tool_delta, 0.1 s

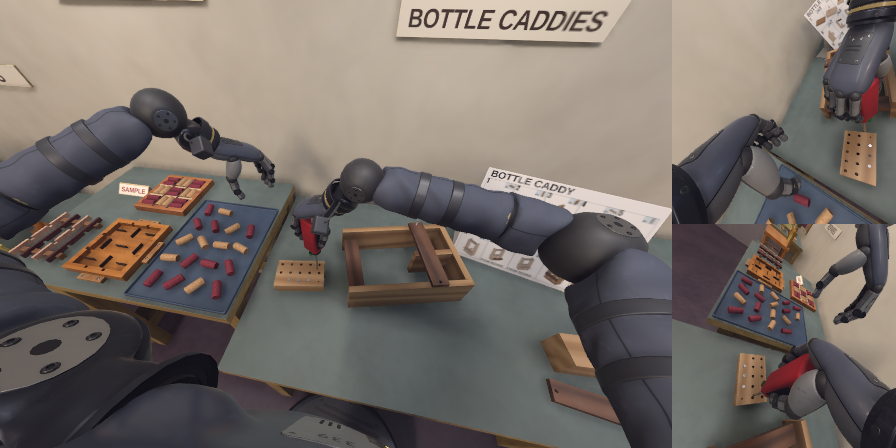R -57 416 341, -1 100 -1, -87 0 50, 36, tips 16 21 124, 21 73 125, 4 71 125, -13 69 121, -27 68 109. L -196 339 436, 1 100 0, -75 0 -67, 58, tips 15 -10 124, 21 -84 126, 4 -83 126, -13 -84 122, -28 -86 109. Base. Head 20 47. Camera 651, 0 73 68, 100 0 0

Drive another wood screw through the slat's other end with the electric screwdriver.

R523514512501499499485t501535488i499479494m501488495r501495499l500500500 L500500499500500500501t500501500i500500500m500500500r500500500l500500500 B500500500
